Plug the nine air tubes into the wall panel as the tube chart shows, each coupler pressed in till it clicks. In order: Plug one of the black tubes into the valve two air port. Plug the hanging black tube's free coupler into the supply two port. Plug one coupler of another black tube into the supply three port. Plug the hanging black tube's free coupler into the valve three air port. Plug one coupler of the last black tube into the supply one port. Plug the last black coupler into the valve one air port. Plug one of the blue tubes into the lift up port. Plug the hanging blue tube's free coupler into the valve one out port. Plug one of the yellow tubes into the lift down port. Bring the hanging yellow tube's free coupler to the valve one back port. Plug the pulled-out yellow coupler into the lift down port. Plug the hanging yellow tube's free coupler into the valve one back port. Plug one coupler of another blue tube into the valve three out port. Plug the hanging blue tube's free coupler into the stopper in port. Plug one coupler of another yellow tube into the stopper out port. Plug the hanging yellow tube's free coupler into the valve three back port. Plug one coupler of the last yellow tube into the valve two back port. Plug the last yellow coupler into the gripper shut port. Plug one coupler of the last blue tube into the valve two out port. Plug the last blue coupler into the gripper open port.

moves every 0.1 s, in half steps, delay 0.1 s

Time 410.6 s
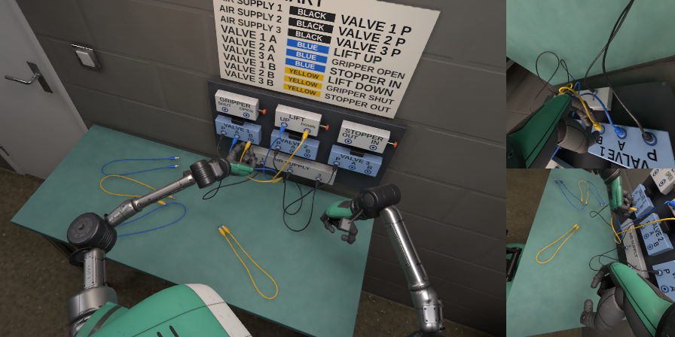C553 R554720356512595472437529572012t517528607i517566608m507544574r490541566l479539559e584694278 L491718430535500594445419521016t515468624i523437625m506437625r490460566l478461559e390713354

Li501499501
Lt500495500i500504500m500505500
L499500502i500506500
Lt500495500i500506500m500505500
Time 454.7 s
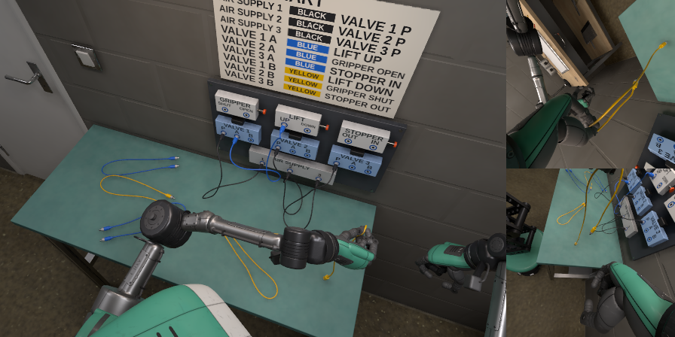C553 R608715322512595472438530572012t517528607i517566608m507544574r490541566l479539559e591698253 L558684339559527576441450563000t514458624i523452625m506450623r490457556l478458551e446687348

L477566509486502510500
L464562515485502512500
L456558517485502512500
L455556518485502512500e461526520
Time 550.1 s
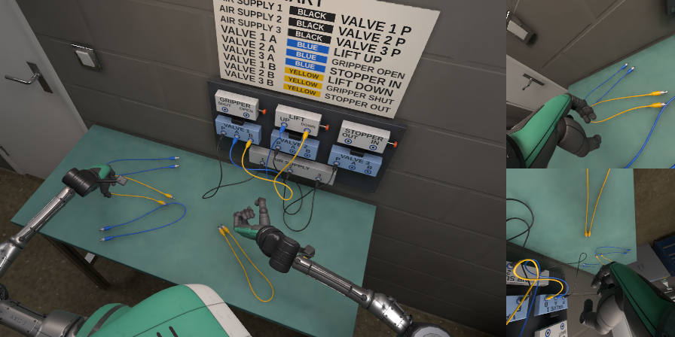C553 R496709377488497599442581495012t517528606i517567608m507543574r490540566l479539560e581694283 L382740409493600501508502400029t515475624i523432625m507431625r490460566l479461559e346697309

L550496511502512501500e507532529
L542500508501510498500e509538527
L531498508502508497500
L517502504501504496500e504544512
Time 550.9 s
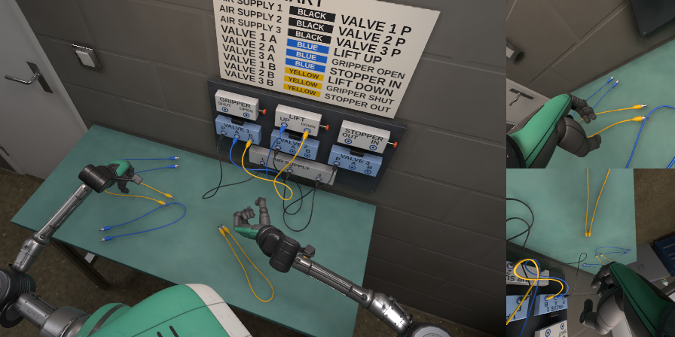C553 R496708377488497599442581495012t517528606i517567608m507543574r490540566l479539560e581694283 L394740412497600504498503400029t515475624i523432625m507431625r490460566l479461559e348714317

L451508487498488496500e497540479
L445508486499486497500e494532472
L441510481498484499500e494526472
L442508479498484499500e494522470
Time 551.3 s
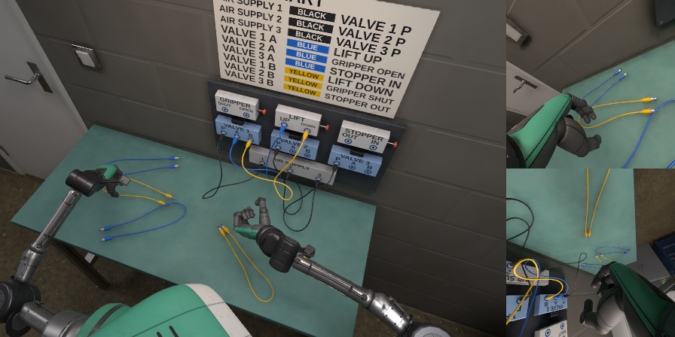C553 R496708377488497599442581495012t517528606i517567608m507543574r490540566l479539560e581694283 L384742409500600502507502400029t515475624i523432625m507431625r490460566l479461559e348723313

L447506479497486501500e496518476
L450504482497488501500e497512479
L459504483497490501500e496508481
L470502488497492501500e497504486
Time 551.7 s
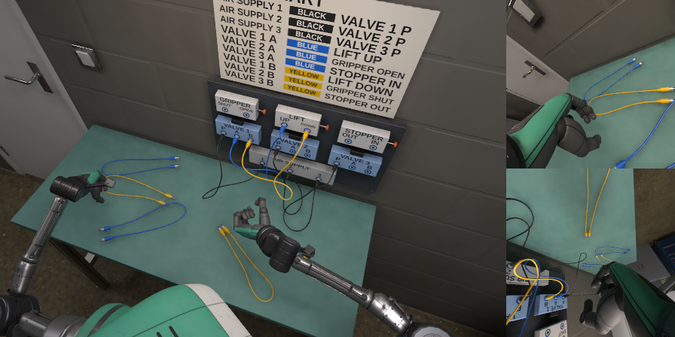C553 R496708377488497599442581495012t517528606i517567608m507543574r490540566l479539560e581694283 L372743405501600501518501402029t515475624i523432625m507431625r490460566l479461559e347728307

L481502492e498504492
hold
hold
hold
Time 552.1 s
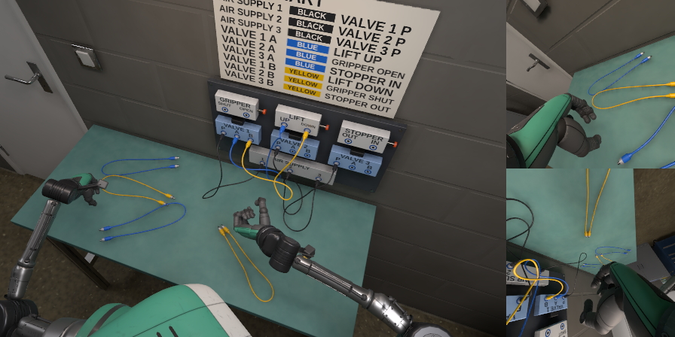C553 R496709377488497599442581495012t517528606i517567608m507543574r490540566l479539560e581694283 L368744403501600500521500402029t515475624i523432625m507431625r490460566l479461559e347728305

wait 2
Lt500502501i500496501m500502499
Lt500512502i499485502m499514490
Lt500525501i497475501m499524471
Lt500530499i493471498m499521458
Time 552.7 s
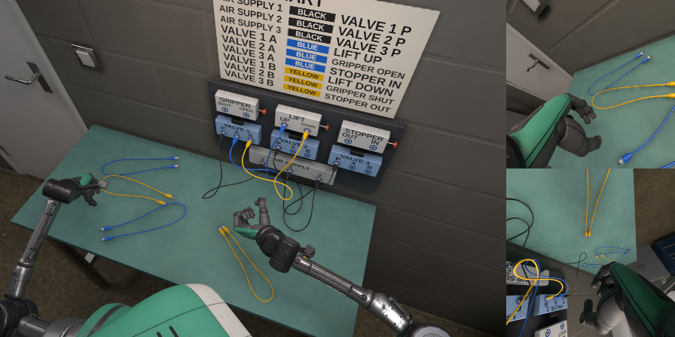C553 R496708377488497599442581495012t517528606i517567608m507543574r490540566l479539560e581694283 L368744403500600500521500402030t515477625i523429626m506433624r490460566l479461559e347728305

Lt500525497i494478497m501508465
Li495488497m501501483
Lm501501494
Lm500501496
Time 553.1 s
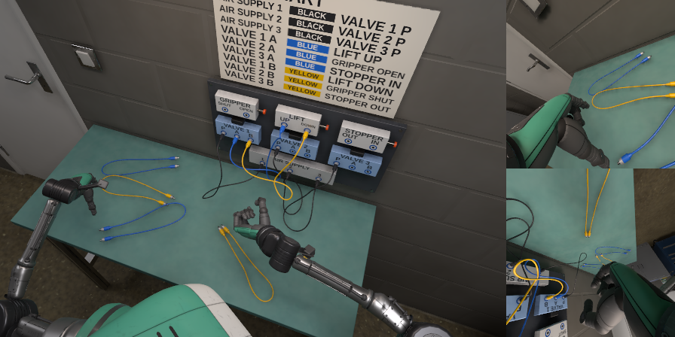C553 R496708377488497599442581495012t517528606i517567608m507543574r490540566l479539560e581694283 L368744403500600500521500402068t515509624i517397625m506456580r490460566l479461559e347728305

hold
hold
hold
Rt500498503i500502505m499500503
Rt500490512i500513514m499502518
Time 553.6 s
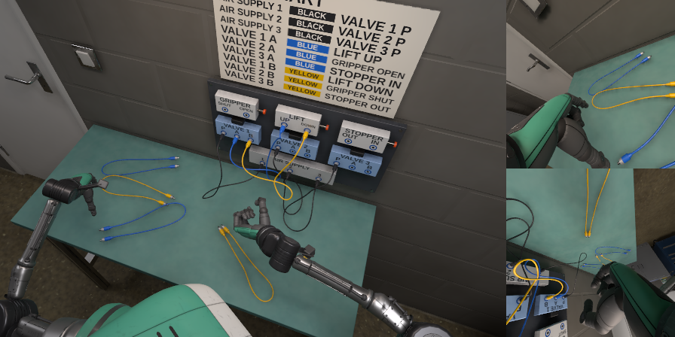C553 R496708377488497599442581495012t517528606i517567608m507543574r490540566l479539560e581694283 L368744403500600500521500402071t515512623i515394624m506457575r490460566l479461559e347728305

Rt502476517i502527517m498521540
Rt499470513i505532510m500545544
Rt498473505i505523502m501554531
Rt498484500i504511499
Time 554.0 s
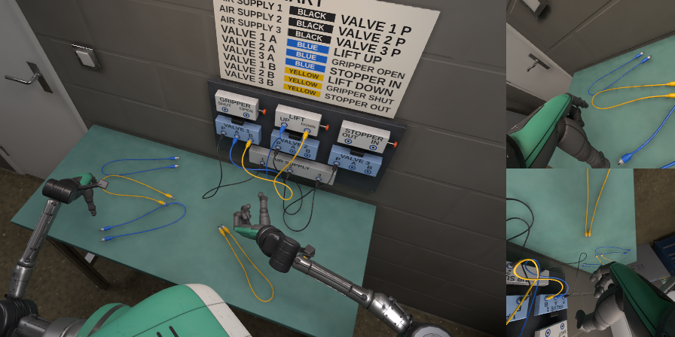C553 R496708377488497599442581495059t518505624i519594626m504563615r490540566l479539560e581694283 L368744403500600500521500402071t515512623i515394624m506457575r490460566l479461559e347728305

Rt498492499i502504499m501522501
hold
hold
hold
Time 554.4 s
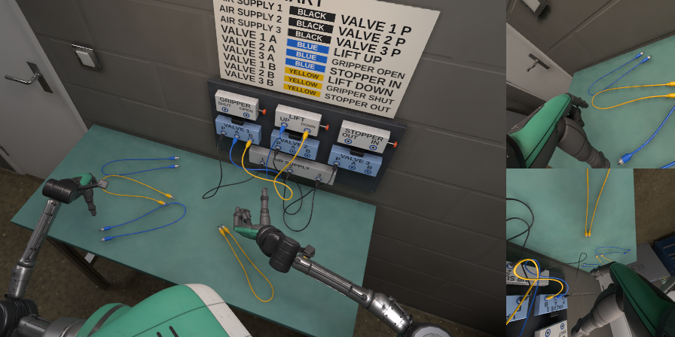C553 R496708377488497599442581495096t515488623i523604625m506604626r490540566l479539560e581694283 L368744403500600500521500402071t515512623i515394624m506457575r490460566l479461559e347728305

R500498500499498502500t500501500i501499500m500499500 L495522485t500494502i500507502
Rt500506501i501493500m500493500 L491548470t500488502i500512502
R503500499t500512501i500489500m500488500 L487566461500498500500t500485501i500516498
R501500498t500515501m500488500 L484570459t500489499i500512495
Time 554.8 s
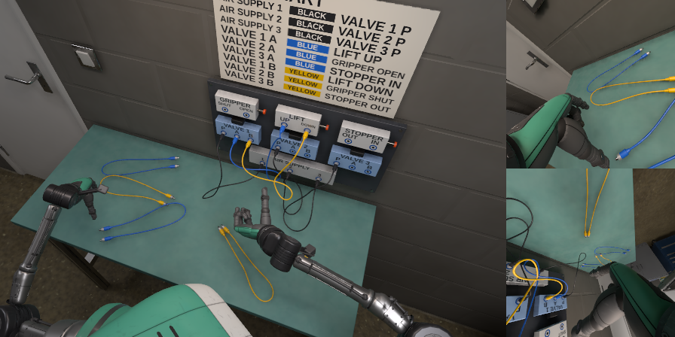C553 R496708377487498599441581494096t515490624i524600626m506603625r490540566l478539560e581694282 L367749400500600500521500402062t515507625i515401625m506457575r490460566l479461559e347733301

Rt500513500i500491499m500488500 L487560465t500492494i500510488
Rt500512500i500488500m500488500 L490542475t500492489i501511485
Rt500513500i500488500m500488500 L495524485t501490484i501510488
Rt500513500i500488500m500488500 L498512492t501490487i501510494
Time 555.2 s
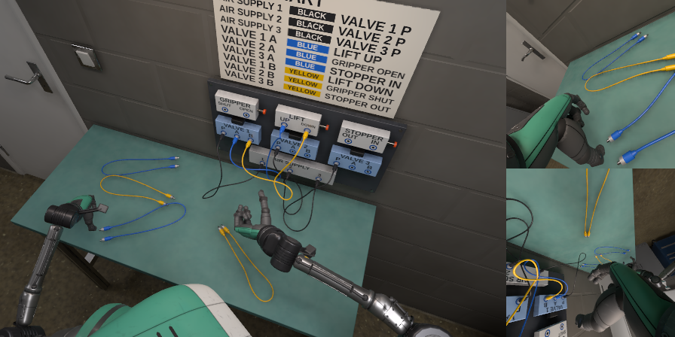C553 R496708377487497599441581494064t515507624i523586625m506587625r490540566l479539560e581694282 L364761393500600500522500403038t515492619i515420613m506457575r490460566l479461559e350743292

Rt500510500i500488500m500488500 Lt501488493i501509499
Rt500509500i500493500m500489500 L500502500t501490497i501505500
Rt500502500i500495500m500495500 L500500500t500496499i500505500
Rt500503500i500497500m500497500 Li500503500
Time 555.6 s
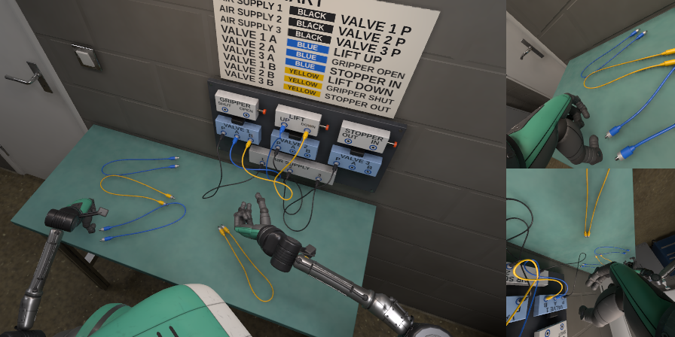C553 R496708377487497599441581494036t515521624i523571625m506572625r490540566l479539560e581694282 L364763392500600500522500402019t517478607i517431608m506457575r490460566l479461559e350744290

Rt500501500i500499500 Lt500501500
Rt500506499i500497500m500496499r500500499l500501499 Lt500497500i500501500
Rt500501500i500499500m500499500r500500501l500501500 Lt501496500
Rt500504499i500497499m500498499r500501500 Lt500499500i500502500
